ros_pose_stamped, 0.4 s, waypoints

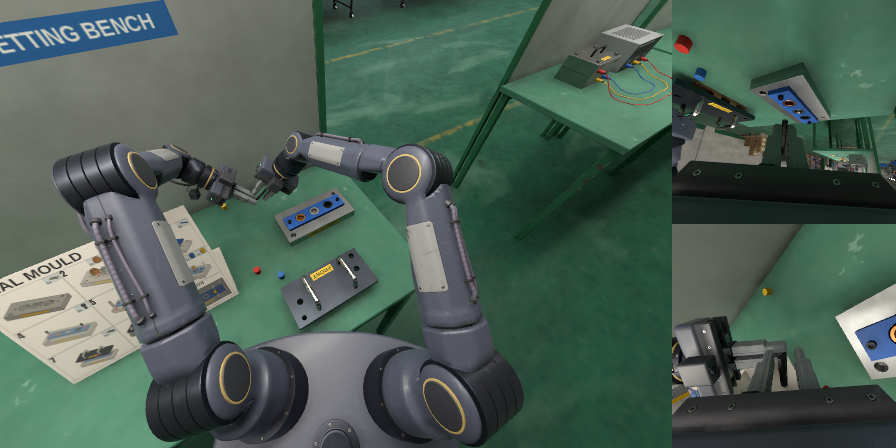R 557 227 170, 0 66 -75, -1 -75 -66, 24. L 552 256 149, -1 -75 -66, 100 -1 0, 5. Base. Head 0 54. Camera 47 2 731, 58 0 -82, 0 -100 0
right_pose: {position: {x: 0.5573, y: 0.2274, z: 0.1698}, orientation: {x: -0.936, y: 0.006, z: 0.003, w: 0.352}}
right_gripper: {position: 0.0245}
left_pose: {position: {x: 0.5522, y: 0.2564, z: 0.1494}, orientation: {x: 0.648, y: 0.640, z: -0.294, w: 0.290}}
left_gripper: {position: 0.0055}
base: {forward: 0.0000, left: 0.0000, turn_left: 0.000}
head: {pan: -0.002, tilt: 0.950}

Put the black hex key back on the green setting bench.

right_pose: {position: {x: 0.5550, y: 0.1766, z: 0.2207}, orientation: {x: -0.938, y: 0.005, z: 0.003, w: 0.346}}
right_gripper: {position: 0.0248}
left_pose: {position: {x: 0.5529, y: 0.2584, z: 0.1484}, orientation: {x: 0.655, y: 0.635, z: -0.288, w: 0.291}}
left_gripper: {position: 0.0004}
head: {pan: -0.004, tilt: 0.947}
